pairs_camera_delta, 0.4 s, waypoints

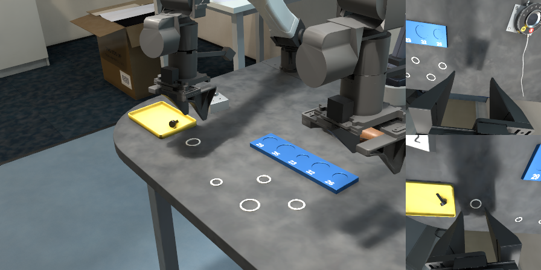R -16 -48 1074, -3 92 38, 79 25 -56, 46. L 256 31 754, 5 89 45, 53 36 -77, 75. Camera 535, -7 -87 -48

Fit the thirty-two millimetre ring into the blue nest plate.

R: position x=+4 y=+30 z=-5 rotation rx=-1.0 ry=-3.8 rz=-0.8
